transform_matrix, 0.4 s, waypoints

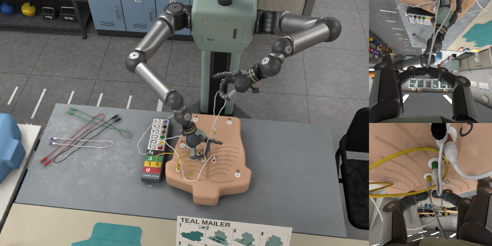R 683 -26 125, 30 45 -84, -83 56 1, 5, tips 0 -13 128, 23 95 136, 0 10 130, -23 96 135. L 581 16 452, 7 -75 -66, 100 7 2, 0, tips 0 2 128, 23 -87 142, 0 -13 129, -23 -77 146. Base. Camera 1559 21 1571, -59 -9 -81, -13 99 -2
right matrix: -0.475 -0.826 0.303 0.683 -0.690 0.563 0.454 -0.026 -0.546 0.007 -0.838 0.125; gripper: 0.005; thumb: 0.000 -0.013 0.128; index: 0.023 0.095 0.136; middle: 0.000 0.010 0.130; ring: -0.023 0.096 0.135
left matrix: -0.035 0.997 0.066 0.581 0.656 0.073 -0.751 0.016 -0.754 0.017 -0.657 0.452; gripper: 0.000; thumb: 0.000 0.002 0.128; index: 0.023 -0.087 0.142; middle: 0.000 -0.013 0.129; ring: -0.023 -0.077 0.146
base: 0.000 0.000 0.000

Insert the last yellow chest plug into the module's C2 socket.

right matrix: -0.475 -0.827 0.302 0.681 -0.691 0.563 0.454 -0.027 -0.545 0.007 -0.838 0.127; gripper: 0.015; thumb: 0.000 -0.018 0.129; index: 0.023 0.103 0.129; middle: 0.000 0.016 0.131; ring: -0.023 0.102 0.130
left matrix: -0.035 0.997 0.066 0.581 0.657 0.073 -0.751 0.016 -0.753 0.017 -0.657 0.452; thumb: 0.000 -0.009 0.120; index: 0.023 -0.089 0.140; middle: 0.000 0.005 0.118
